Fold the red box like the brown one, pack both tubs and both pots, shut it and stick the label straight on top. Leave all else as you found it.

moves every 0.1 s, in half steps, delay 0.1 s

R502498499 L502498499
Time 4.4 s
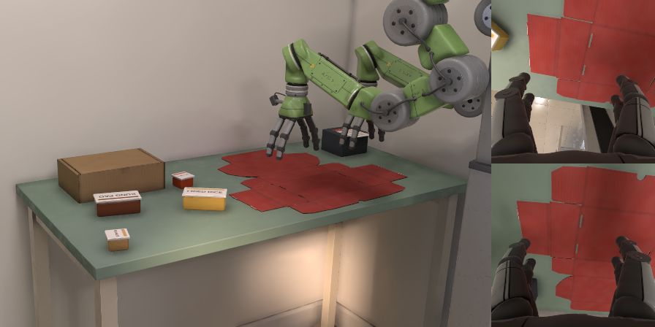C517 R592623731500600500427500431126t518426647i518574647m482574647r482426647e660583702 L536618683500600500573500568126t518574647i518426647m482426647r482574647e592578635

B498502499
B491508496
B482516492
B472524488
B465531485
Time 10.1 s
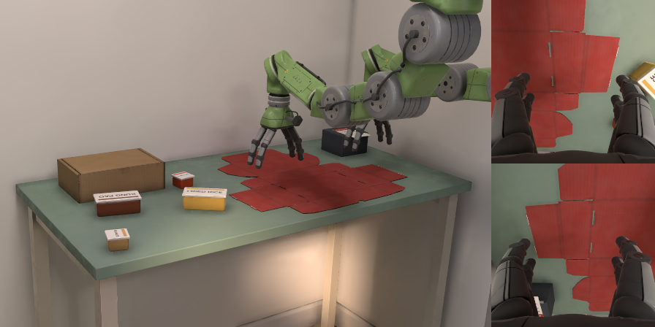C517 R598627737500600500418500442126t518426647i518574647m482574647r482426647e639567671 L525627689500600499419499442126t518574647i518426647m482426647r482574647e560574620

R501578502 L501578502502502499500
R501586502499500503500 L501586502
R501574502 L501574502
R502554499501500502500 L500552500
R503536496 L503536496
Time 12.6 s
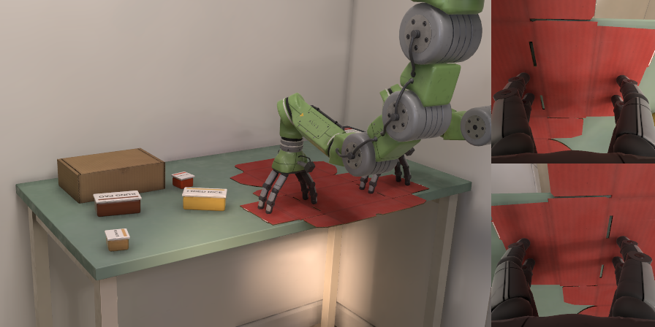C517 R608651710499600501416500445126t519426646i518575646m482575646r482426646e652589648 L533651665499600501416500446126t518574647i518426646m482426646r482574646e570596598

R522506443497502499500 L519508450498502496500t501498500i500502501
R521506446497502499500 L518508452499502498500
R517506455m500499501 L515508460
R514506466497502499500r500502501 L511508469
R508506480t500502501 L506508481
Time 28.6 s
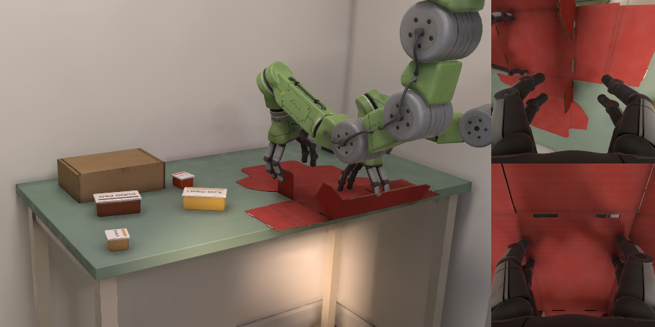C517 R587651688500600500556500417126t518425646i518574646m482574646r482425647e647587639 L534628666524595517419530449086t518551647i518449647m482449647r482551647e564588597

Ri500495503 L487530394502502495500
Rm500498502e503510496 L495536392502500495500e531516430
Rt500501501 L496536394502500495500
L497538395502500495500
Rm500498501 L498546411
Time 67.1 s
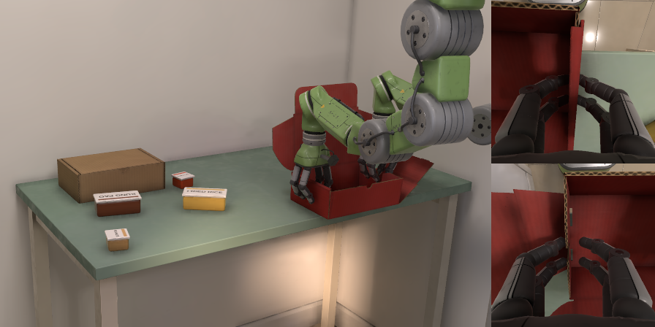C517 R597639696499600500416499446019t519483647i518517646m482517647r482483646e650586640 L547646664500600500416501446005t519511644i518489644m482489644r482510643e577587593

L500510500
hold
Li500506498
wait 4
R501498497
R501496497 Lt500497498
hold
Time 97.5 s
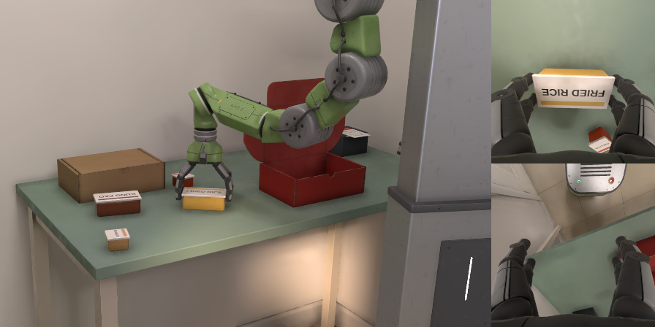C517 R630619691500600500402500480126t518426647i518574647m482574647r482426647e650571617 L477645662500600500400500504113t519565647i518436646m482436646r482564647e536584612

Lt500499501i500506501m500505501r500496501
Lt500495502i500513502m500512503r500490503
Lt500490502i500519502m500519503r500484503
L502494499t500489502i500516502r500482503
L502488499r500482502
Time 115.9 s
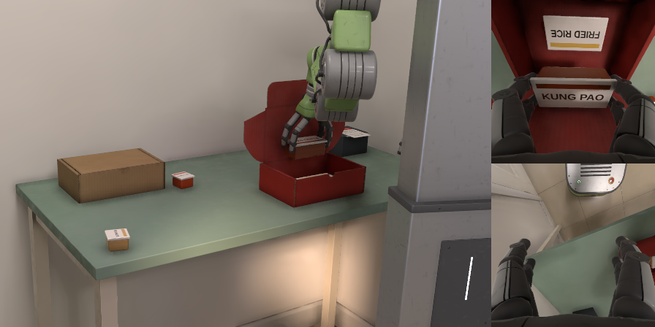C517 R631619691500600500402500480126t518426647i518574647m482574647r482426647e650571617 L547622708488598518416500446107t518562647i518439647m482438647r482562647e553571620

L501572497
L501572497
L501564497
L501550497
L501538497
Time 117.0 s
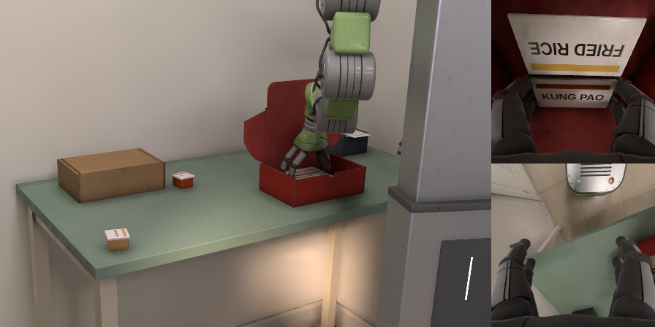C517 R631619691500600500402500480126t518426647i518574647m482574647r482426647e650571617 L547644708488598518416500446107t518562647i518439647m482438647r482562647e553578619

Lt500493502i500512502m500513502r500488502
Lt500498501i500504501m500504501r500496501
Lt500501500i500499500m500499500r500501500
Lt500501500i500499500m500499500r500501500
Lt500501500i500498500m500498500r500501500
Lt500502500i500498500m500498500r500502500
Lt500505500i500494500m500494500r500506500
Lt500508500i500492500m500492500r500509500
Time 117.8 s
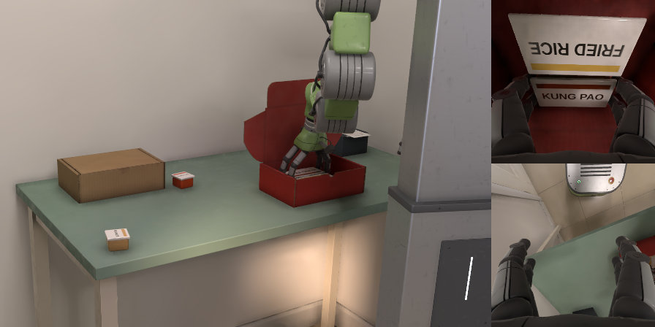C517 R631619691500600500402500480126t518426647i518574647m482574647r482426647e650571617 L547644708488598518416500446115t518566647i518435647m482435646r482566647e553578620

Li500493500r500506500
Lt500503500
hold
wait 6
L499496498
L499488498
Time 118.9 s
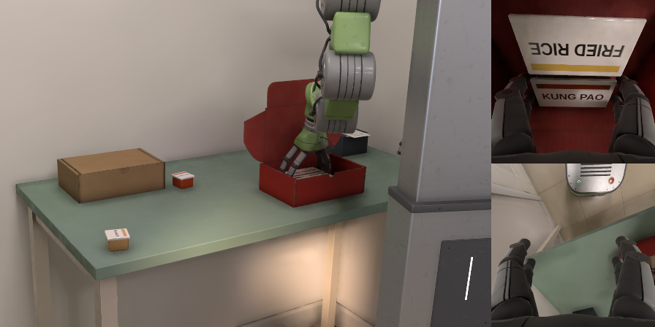C517 R631619691500600500402500480126t518426647i518574647m482574647r482426647e650571617 L547644708488598518416500446126t518573647i518427647m482427646r482573647e553578619

L501468497
L502446499
L502420499
L499402498
L499408498
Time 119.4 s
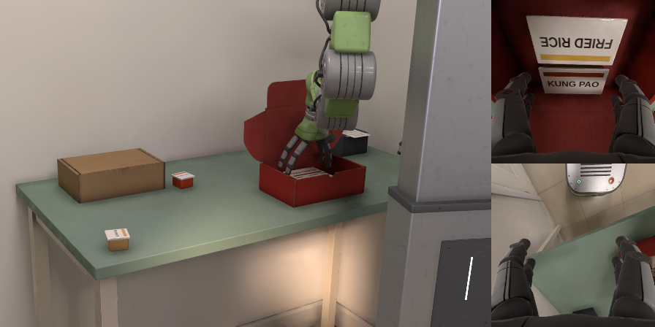C517 R631619691500600500402500480126t518426647i518574647m482574647r482426647e650571617 L547634708488598518416500446126t518573647i518427647m482427646r482573647e553575619

L499430498
L499462498
hold
hold
hold
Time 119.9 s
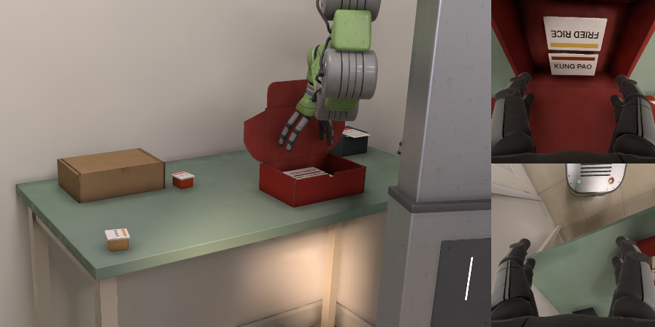C517 R631619691500600500402500480126t518426647i518574647m482574647r482426647e650571617 L547619708488598518416500446126t518573647i518427647m482427646r482573647e553571620

L484498483498508501500t500497500i500502500m500503500r500497500e495508491
L462498466496518502500t500491500i500508500m500509500r500491500e491510478
L435498446494528501500t500488500i500511500m500512500r500488500e487510462
L417498433490534503500t500490500i500510500m500512500r500489500e487508457
L409500426487538500500t500493500i500510499m500512500r500489500e486504465
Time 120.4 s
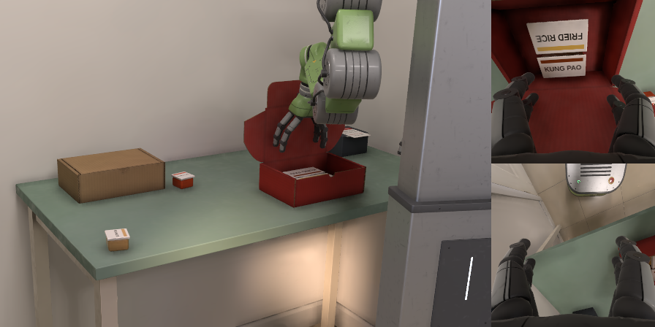C517 R631619691500600500402500480126t518426647i518574647m482574647r482426647e650571617 L540619702490598517410498456114t518565647i518435647m482435647r482565647e552572616

L409500426481540499500t500495500i500510499m500512500r500489500e486500478
L409500426480540497500t500495500i500510500m500511500r500489500e485496490
L408500429482538496500t500494500i500505500m500505500r500496500e484498495
L406498429486538494500t500493500i500505500m500503500r500496500e483498498
L406498432491540496500t500497500i500501500r500499500e481502499
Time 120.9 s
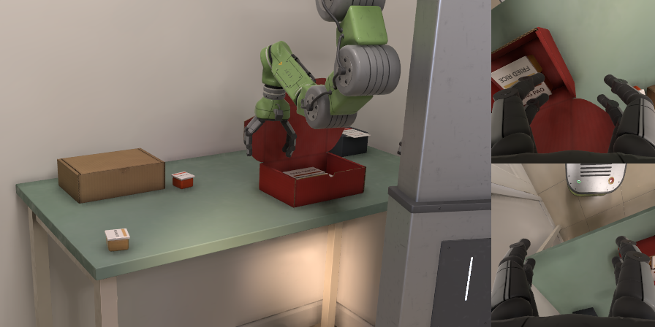C517 R631619691500600500402500480126t518426647i518574647m482574647r482426647e650571617 L517619683496600506401497490090t518554647i518449647m482451647r482550647e548572610

L400498444499540503500i500508500m500509500r500492500
L396498466506538508500i500502500m500501500r500498500
L398498504506544508500t500498500i500501500m500501500r500500499
L405498539501550506500t500494500i500506500m500504500r500495500
L411500567496550505500t500497500i500499500m500498500r500501500
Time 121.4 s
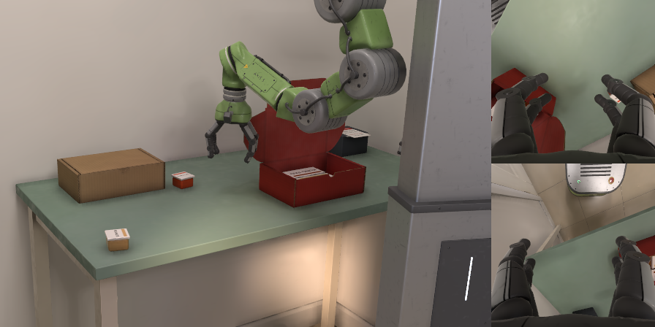C517 R631619691500600500402500480126t518426647i518574647m482574647r482426647e650571617 L491619672497600506403496526081t518551647i518453647m482455647r482546647e541575612

L414500581494544501500t500498500i500499500
L417498587496542500500
L422498584496540500500
L433510574496534502500
L445530563498528501500
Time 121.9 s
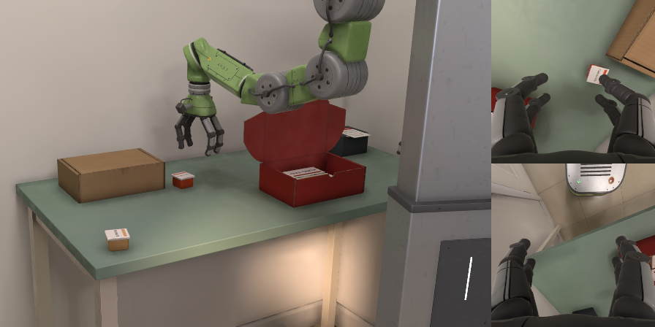C517 R630619691500600500402500480126t518426647i518574647m482574647r482426647e650571617 L469620691500600502421499562078t518547647i518453647m482453647r482546647e521568633

L462558545501520502500
L477574530501512502500
L489572517501508502500
L493552513
L499528507502502504500
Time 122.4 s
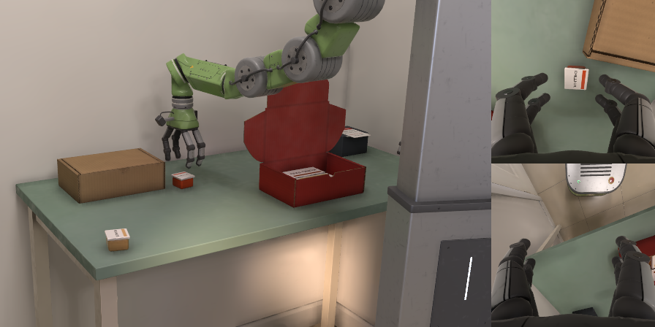C517 R630619691500600500402500480126t518426647i518574647m482574647r482426647e650571617 L459634701501600500433501574078t518547647i518453647m482453647r482547647e510562645

L502508504
hold
hold
hold
hold
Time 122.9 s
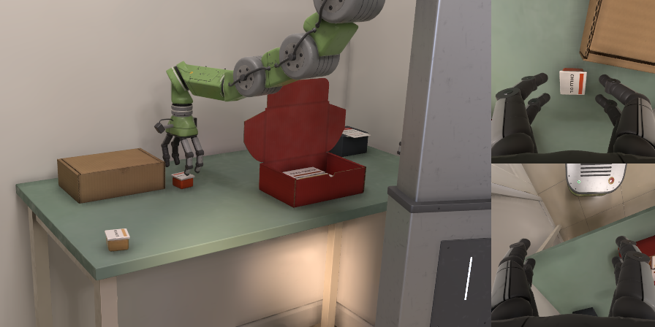C517 R630619691500600500402500480126t518426647i518574647m482574647r482426647e650571617 L458638702500600500433500575078t518547647i518453647m482453647r482547647e510563646

L504498500
hold
L504496500
hold
hold
hold
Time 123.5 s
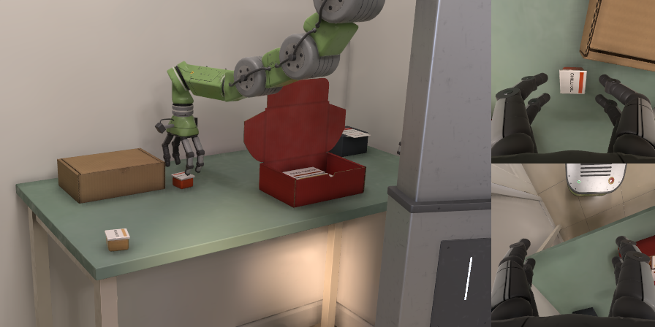C517 R630619691500600500402500480126t518426647i518574647m482574647r482426647e650571617 L459638703500600500433500575078t518547647i518453647m482453647r482547647e510563646

L502508499t500496500i500505500m500505500r500495500
L502520499
L504534498t500496500m500505500
L504540498t500496500i500505500m500505500r500495500
L504532498t500496500i500505500m500505500r500495500
L502516499t500496500i500505500m500505500r500495500
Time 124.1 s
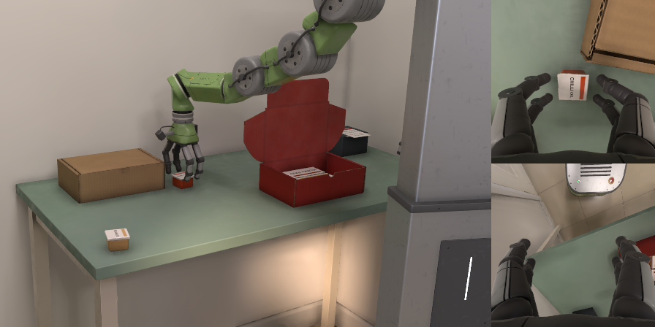C517 R630619691500600500402500480126t518426647i518574647m482574647r482426647e650571617 L459645703500600500433500575068t518542647i518458647m482459647r482542647e509562647

L502504499t500495500i500505500m500505500r500495500
Lt500495500i500505500m500505500r500495500
Lt500495500i500505500m500505500r500495500
Lt500495500i500505500m500505500r500495500
Lt500494500i500505500m500505500r500495500
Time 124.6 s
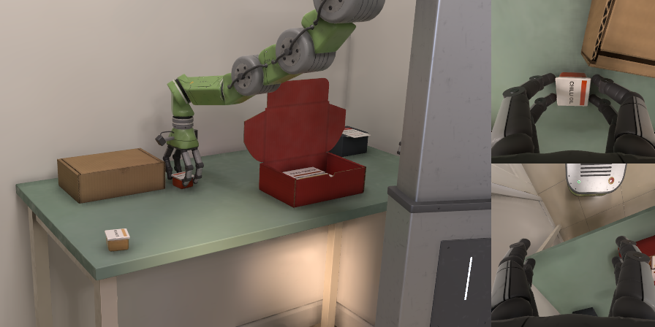C517 R630619691500600500402500480126t518426647i518574647m482574647r482426647e650571617 L459647703500600500433500575054t518535647i518466647m482466647r482534647e508562647

Lt500494500i500505500m500505500r500495500
Lt500494500i500505500m500505500r500495500
Lt500499500i500501500m500501500r500494500
Lt500496499i500506499m500506499r500494499
L503496496t500492497i500512497m500512497r500489497
L503486496t500488496i500518495m500518495r500485495
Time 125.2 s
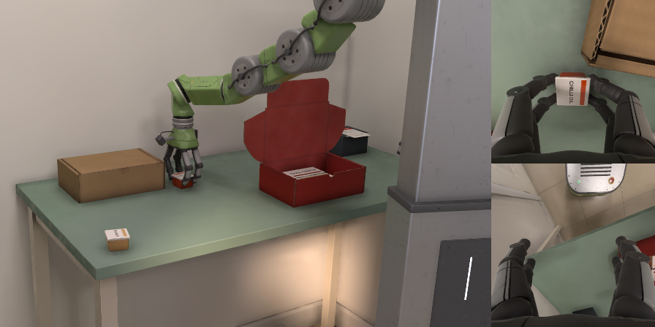C517 R630619691500600500402500480126t518426647i518574647m482574647r482426647e650571617 L459647703500600500433500575044t518529647i518470647m482470647r482529647e508562647

L502470499
L500442500
L504416498
L511400490500502500500
L522402477
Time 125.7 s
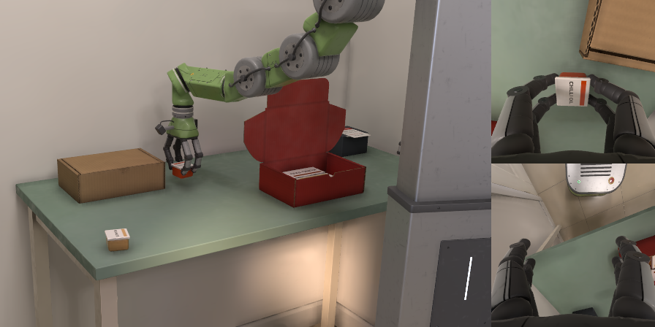C517 R630619691500600500402500480126t518426647i518574647m482574647r482426647e650571617 L459637703500600501433499575041t518528646i518471647m482471647r482528646e510563645

L544420454499502498500
L561442436499502498500
L576470422499504498500e564540432
L581486417499504498500e567544429
L583498413497504499500
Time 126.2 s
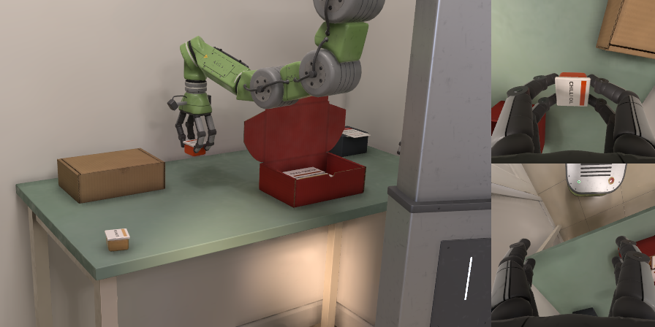C517 R630619691500600500402500480126t518426647i518574647m482574647r482426647e650571617 L470619691499600501435499576041t518528646i518471647m482471646r482528646e522568633

L582500416497504499500
L584502420496504497500
L585500430498504496500
L591500466498504496500
L596500506496504497500
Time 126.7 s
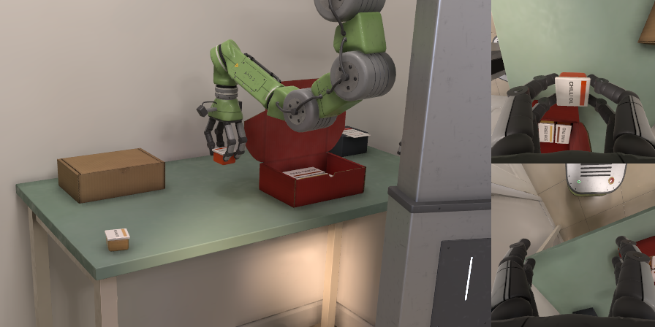C517 R630619691500600500402500480126t518426647i518574647m482574647r482426647e650571617 L491619671499600501438499578041t518528646i518471647m482471646r482528646e540576613

L598502536496504497500
L601502551498504496500
L604500556499504498500
L604500556502504499500
L603498554
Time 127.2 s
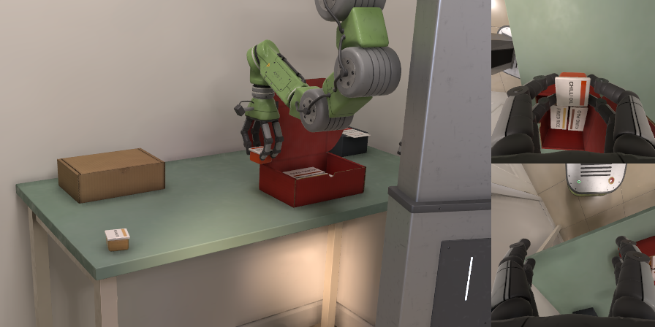C517 R631619691500600500402500480126t518426647i518574647m482574647r482426647e650571617 L516619679500600499440501580041t518528646i518471647m482471646r482528646e547574611

L603500554502504499500
L602498557502504499500
L600500558502504499500
L600500561501504497500
L600500561501504497500
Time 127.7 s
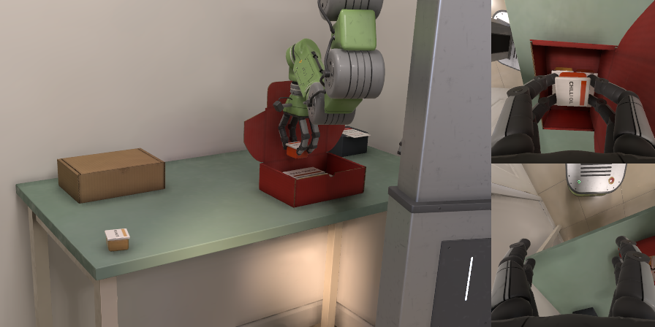C517 R631619691500600500402500480126t518426647i518574647m482574647r482426647e650571617 L542619694499600500443500582041t518528646i518471647m482471646r482528646e551572619

L601498560501504497500
L597498555502504499500
L581498546
L558498533502502499500
L529498516
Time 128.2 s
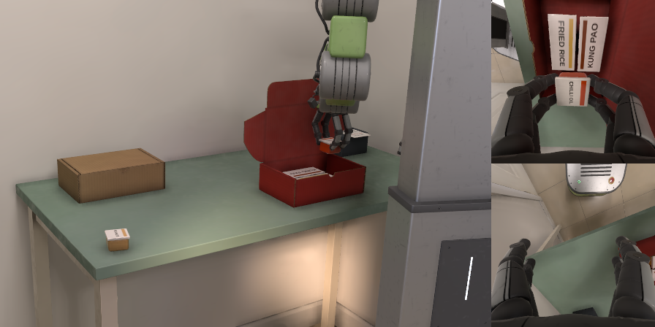C517 R631619691500600500402500480126t518426647i518574647m482574647r482426647e650571617 L566619709500600500446500584041t518528646i518471647m482471646r482528646e557568633

L509498504
L499498498
hold
hold
hold
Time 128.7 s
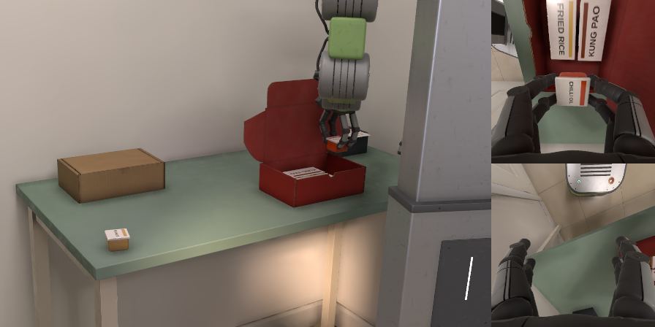C517 R631619691500600500402500480126t518426647i518574647m482574647r482426647e650571617 L570619711500600500446500584041t518528646i518471647m482471646r482528646e558568636

L499500498
L498500496
hold
hold
hold
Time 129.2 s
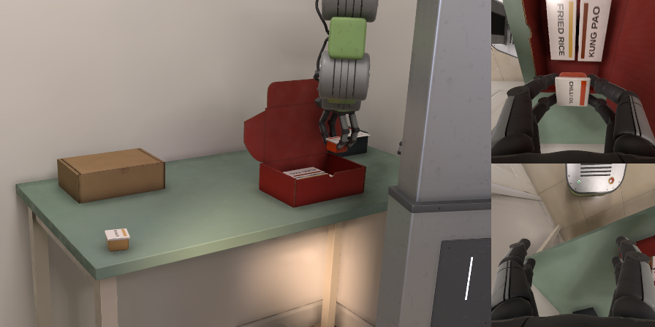C517 R631619691500600500402500480126t518426647i518574647m482574647r482426647e650571617 L570619711500600500446500584041t518528646i518471647m482471646r482528646e558568635

Re501498502 L499518498e501516502
L499542498
L499568498
L499578498
L501580497t500491498
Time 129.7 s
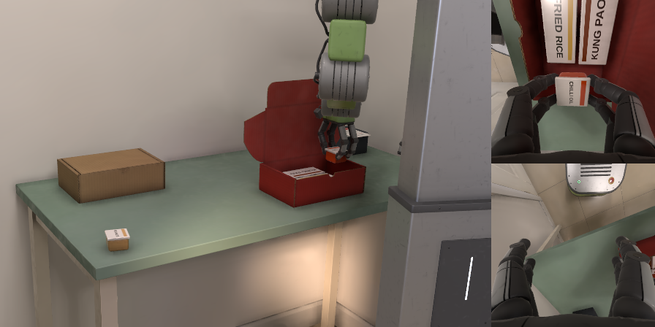C517 R631619691500600500402500480126t518426647i518574647m482574647r482426647e650570617 L570629711500600500446500584041t518528646i518471647m482471646r482528646e558572635

L502572499
L502556499
L501542497
L501526497
L501514497
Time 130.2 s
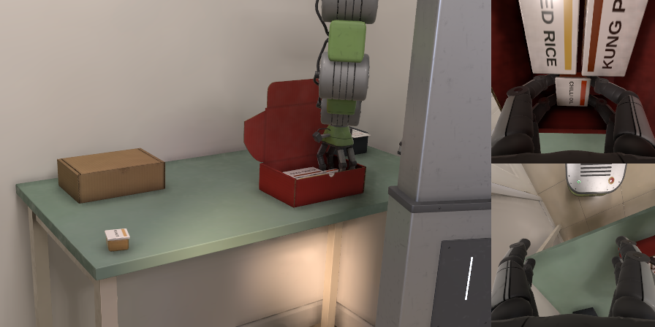C517 R631619691500600500402500480126t518426647i518574647m482574647r482426647e650570617 L570645711500600500446500584041t518528646i518471646m482471646r482528646e558577635

L499506498
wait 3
Lt500495499i500508498m500508498r500493498
Lt500499500i500501500m500501500r500499500
Lt500501500i500499500m500499500r500501500
Lt500502500i500498500m500498500r500501500
Lt500502500i500498500m500498500r500502500
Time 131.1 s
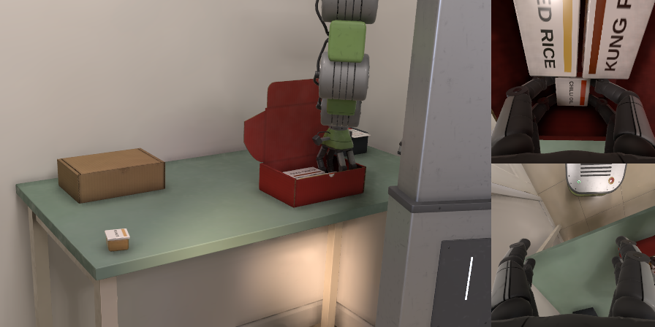C517 R631619691500600500402500480126t518426647i518574647m482574647r482426647e650570617 L570646711500600500446500584044t518530647i518469647m482469647r482530646e558577635

Lt500503500i500498500m500498500r500503500
Lt500507500i500493500m500493500r500508500
Li500494500m500494500r500507500
hold
Lt500502500
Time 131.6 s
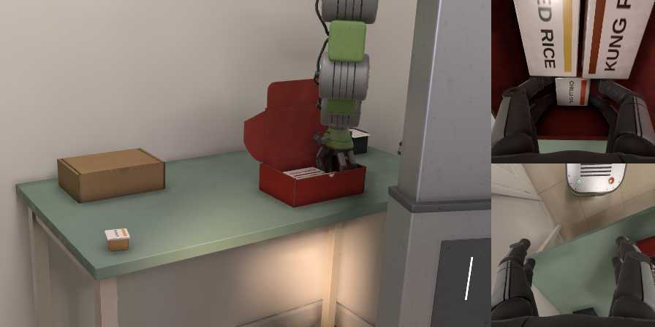C517 R631619691500600500402500480126t518426647i518574647m482574647r482426647e650570617 L570646711500600500446500584057t518537647i518463647m482463647r482537646e558577635

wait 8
L501490497
L501480497
L499462498
L500440500
L500420500
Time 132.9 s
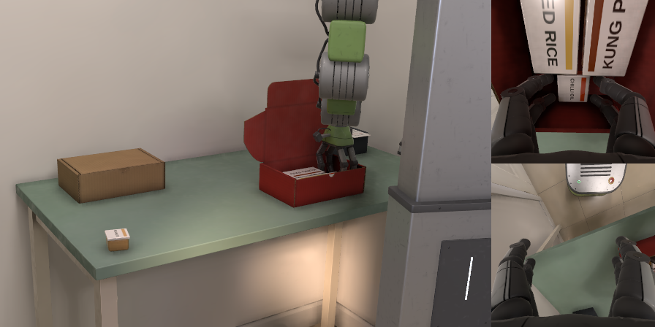C517 R631619691500600500402500480126t518426647i518574647m482574647r482426647e650570617 L570643711500600500446500584059t518538647i518462647m482463647r482538646e558577635

L501406497
L499408498
L499426498
L499454498
hold
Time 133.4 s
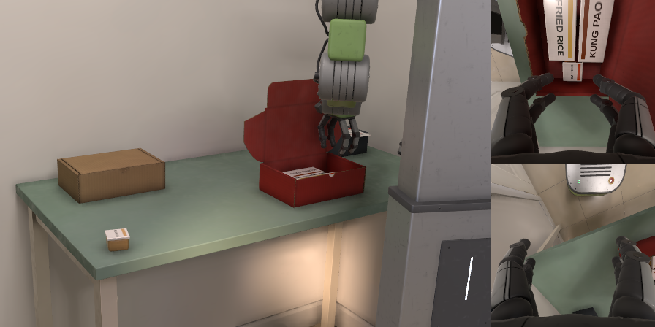C517 R631619691500600500402500480126t518426647i518574647m482574647r482426647e650570617 L570622711500600501446499584059t518538647i518462647m482462647r482538646e558570635

hold
L499500498
hold
L490498489500498500500t500505500i500494500m500494500r500506500
L474498475500494500500t500509500i500491500m500491500r500509500
